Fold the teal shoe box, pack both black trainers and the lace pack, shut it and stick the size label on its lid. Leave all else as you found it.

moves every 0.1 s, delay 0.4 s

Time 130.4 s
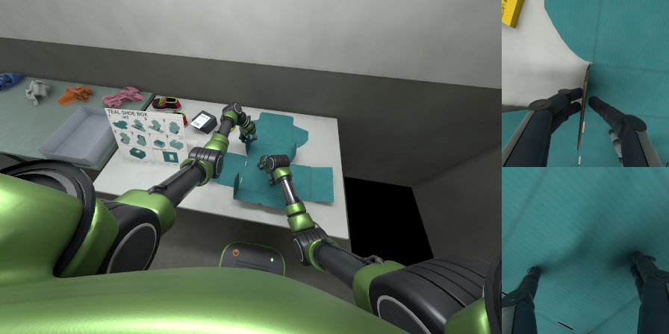C560 R521716362500600500556500417126t500425645i512574646m488574647e551654264 L496699411502600508598500481006t500512646i512490647m488488647e462626326

L501495492502501500500t500490495i500508496m500506497
Ri500494503 L500491487504501499500t500485492i500512494m500509495
L499488481504501499500t500485492i500512494m500510495
Rt500505503 L497487476505501499500i500513494m500510495
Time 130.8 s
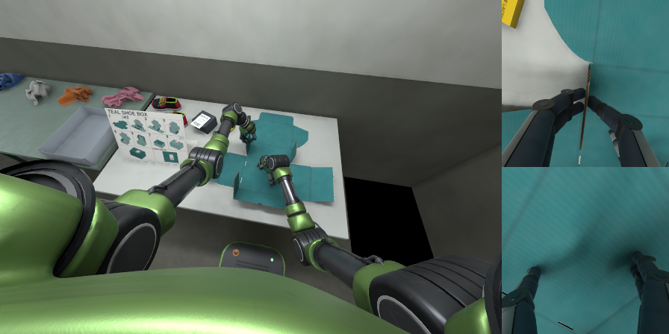C560 R521716362500600500556500417126t500425645i512574646m488574647e551654264 L496699411502600508598500481001t500510646i512492647m488492647e462626326

L496488473505500499500t500486493
L495490471505500499500i500512495
Rt500505502 L495493469504500499500
Ri500493502 L495497469504501499500
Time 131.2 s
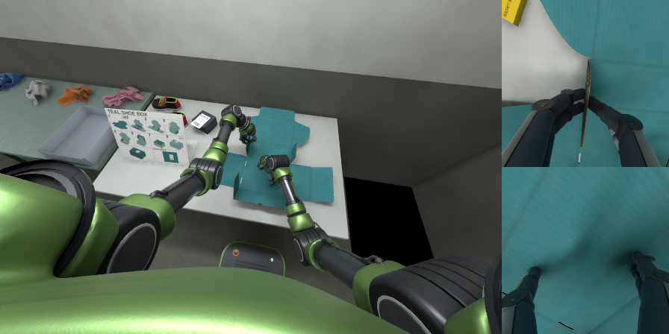C560 R521716362500600500556500417126t500425645i512574647m488574647e551654263 L496696406503599513598500480000t500508645i512493646m488493646e461633319

Rt500505501m500491503 L495500469504501499500
L495503469504500499500
L494507470504500499500
L495510471504500499500
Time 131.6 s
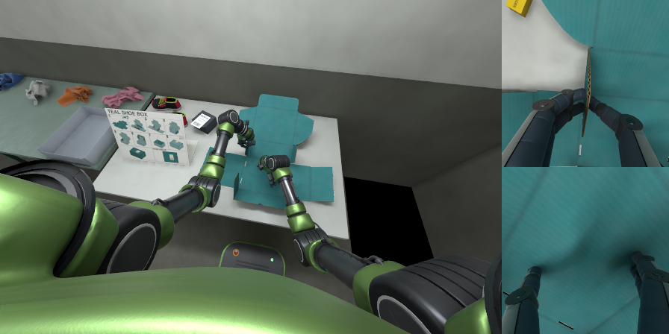C560 R521716362500600500556500417126t500425646i512574647m488574647e551655263 L495693397504598519598500480000t500508645i512493646m488493646e459643307

L495513472504501499500
L496515474503500499500
L496516477503500499500
L496516481503500499500
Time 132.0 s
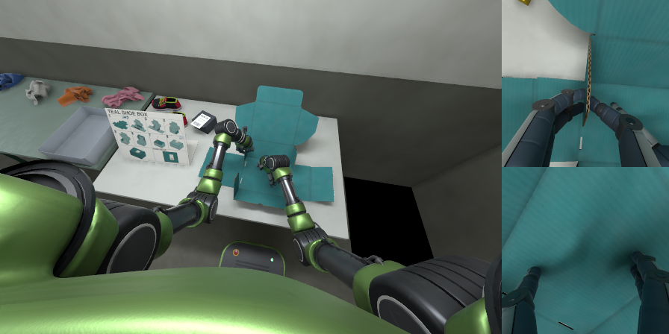C560 R521716362500600500556500417126t500425645i512574647m488574646e551654264 L493694388505597525598500480000t500508645i512493646m488493646e457650295

L497515484
L498514487502501500500
L498513489
L499511492501500500500
